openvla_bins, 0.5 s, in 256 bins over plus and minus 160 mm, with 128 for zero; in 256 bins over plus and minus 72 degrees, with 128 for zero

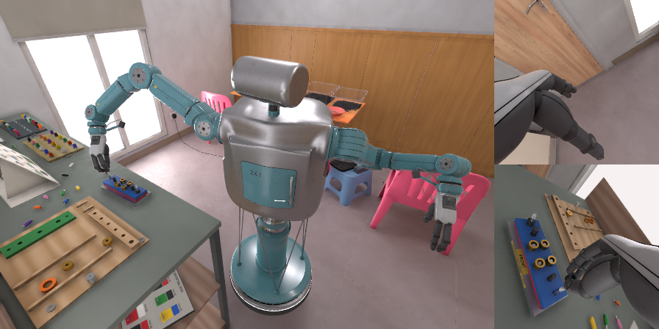R -587 12 1018, 2 84 54, 7 54 -84, 9, tips 16 34 124, 24 58 125, 6 59 125. L 588 219 783, 1 83 56, 33 -53 78, 96, tips 15 12 123, 21 -106 124, 4 -106 125. Base. Camera 676, -1 -83 -56

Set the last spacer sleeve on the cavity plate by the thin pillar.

124 127 134 128 130 129 0 128 128 128 128 128 128 128 128 128 128 128 128 128 128 128 255 128 128 128 128 128 128 128 128 128 128 128 128
